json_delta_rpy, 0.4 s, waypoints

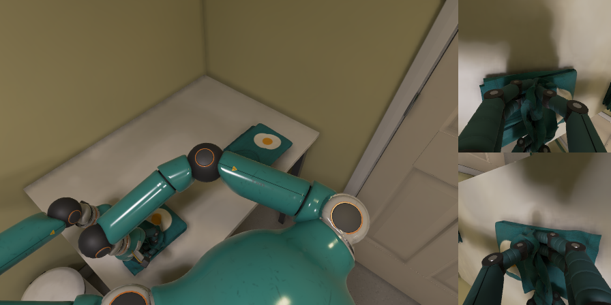R 333 168 827, 19 -42 -89, -37 81 -46, 0, tips 0 -7 143, 12 8 144, -12 10 145. L 442 226 825, 19 -41 -89, 38 -81 45, 0, tips 0 8 143, 12 -8 145, -12 -9 144. Base. Camera -85 124 1646, 60 -29 -75, -43 -90 1

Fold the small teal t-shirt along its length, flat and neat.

{"right": {"position": {"x": -2.2, "y": 3.8, "z": 0.1}, "rotation": {"roll": 3.3, "pitch": 1.7, "yaw": 0.1}, "grip": 0.16, "thumb": {"thumb_x": 0.0, "thumb_y": -13.7, "thumb_z": 3.1}, "index": {"index_x": 0.0, "index_y": 11.4, "index_z": 2.1}, "middle": {"middle_x": 0.0, "middle_y": 9.3, "middle_z": 2.1}}, "left": {"position": {"x": -1.1, "y": 4.3, "z": 0.1}, "rotation": {"roll": 3.0, "pitch": 1.3, "yaw": -0.1}, "grip": 0.16, "thumb": {"thumb_x": 0.0, "thumb_y": 12.9, "thumb_z": 3.7}, "index": {"index_x": 0.0, "index_y": -11.4, "index_z": 2.5}, "middle": {"middle_x": 0.0, "middle_y": -10.4, "middle_z": 3.0}}, "base": {"forward": 0.1, "left": 0.2, "turn_left": 0.0}}
